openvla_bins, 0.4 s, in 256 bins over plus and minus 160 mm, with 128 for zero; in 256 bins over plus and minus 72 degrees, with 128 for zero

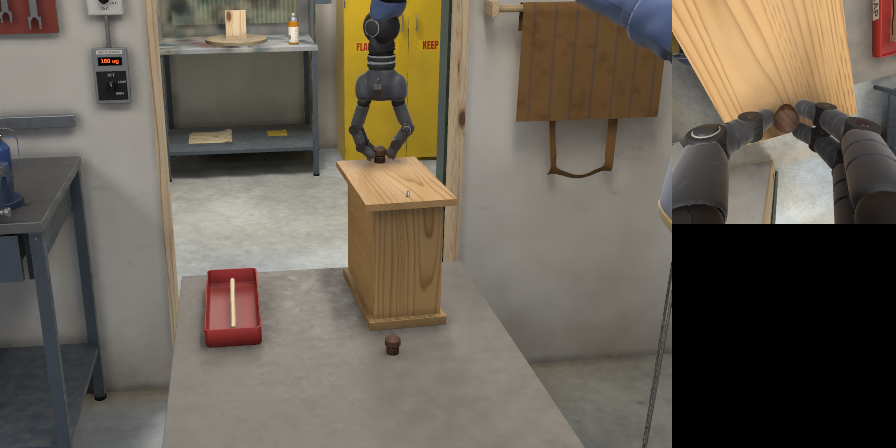R 99 -163 1899, 2 95 33, -98 -5 20, 22, tips 0 -23 177, 15 22 178, -15 21 177. Base. Camera 797, -1 -94 -34

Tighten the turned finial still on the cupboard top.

128 128 129 127 75 110 46 128 127 128 128 129 128 128 129 128 128 128 128
